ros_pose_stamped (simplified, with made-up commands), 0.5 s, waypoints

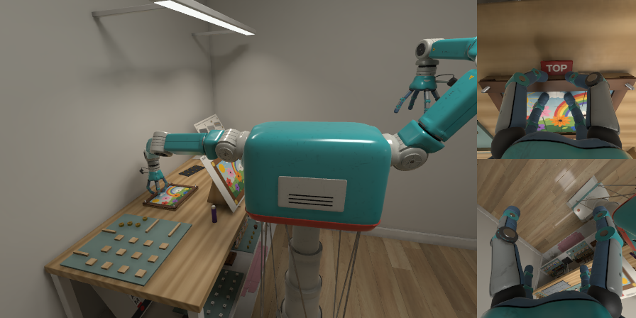R 279 -394 465, 0 0 -100, 0 100 0, 126, tips 0 -73 123, 72 0 123, 0 72 123, -72 0 123. L 276 776 27, 0 0 -100, 79 62 0, 40, tips 0 27 123, 27 0 123, 0 -27 123, -27 0 123. Base. Camera -814 41 654, 91 23 -35, 23 -97 -4
right_pose: {position: {x: 0.2787, y: -0.3944, z: 0.4645}, orientation: {x: 0.000, y: -1.000, z: -0.001, w: 0.001}}
right_gripper: {position: 0.1261}
right_thumb: {thumb_x: 0.0000, thumb_y: -0.0726, thumb_z: 0.1232}
right_index: {index_x: 0.0724, index_y: 0.0000, index_z: 0.1233}
right_middle: {middle_x: 0.0000, middle_y: 0.0724, middle_z: 0.1233}
right_ring: {ring_x: -0.0724, ring_y: 0.0000, ring_z: 0.1233}
left_pose: {position: {x: 0.2758, y: 0.7763, z: 0.0273}, orientation: {x: 0.438, y: 0.899, z: 0.000, w: 0.002}}
left_gripper: {position: 0.0398}
left_thumb: {thumb_x: 0.0000, thumb_y: 0.0266, thumb_z: 0.1232}
left_index: {index_x: 0.0265, index_y: 0.0000, index_z: 0.1229}
left_middle: {middle_x: 0.0000, middle_y: -0.0266, middle_z: 0.1231}
left_ring: {ring_x: -0.0267, ring_y: 0.0000, ring_z: 0.1232}
base: {forward: 0.0000, left: 0.0000, turn_left: 0.000}

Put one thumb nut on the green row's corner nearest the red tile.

right_pose: {position: {x: 0.2784, y: -0.3945, z: 0.4645}, orientation: {x: 0.000, y: -1.000, z: -0.001, w: 0.001}}
right_index: {index_x: 0.0723, index_y: 0.0000, index_z: 0.1233}
right_ring: {ring_x: -0.0723, ring_y: 0.0000, ring_z: 0.1233}
left_pose: {position: {x: 0.2637, y: 0.7556, z: 0.1245}, orientation: {x: 0.439, y: 0.899, z: -0.001, w: -0.003}}
left_thumb: {thumb_x: 0.0000, thumb_y: 0.0268, thumb_z: 0.1231}
left_index: {index_x: 0.0262, index_y: 0.0000, index_z: 0.1233}
left_middle: {middle_x: 0.0000, middle_y: -0.0263, middle_z: 0.1235}
left_ring: {ring_x: -0.0264, ring_y: 0.0000, ring_z: 0.1234}
